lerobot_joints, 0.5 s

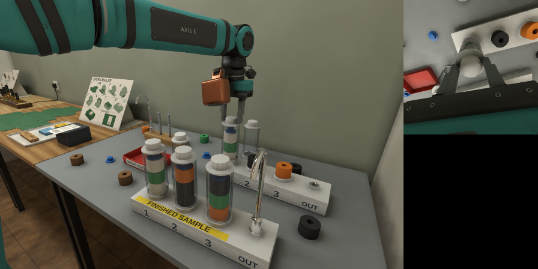R joints 22 6 88 0 86 169, 678 -243 205, 0 0 -100, -18 -98 0, 47. Camera 83 -430 396, 83 41 -37, 44 -90 -1
{"j1.pos": 21.5, "j2.pos": 6.3, "j3.pos": 87.8, "j4.pos": 0.1, "j5.pos": 85.6, "j6.pos": 169.0, "grip.pos": 43}

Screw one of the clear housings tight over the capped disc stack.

{"j1.pos": 21.5, "j2.pos": 6.2, "j3.pos": 87.8, "j4.pos": 0.1, "j5.pos": 85.7, "j6.pos": 116.2, "grip.pos": 43}
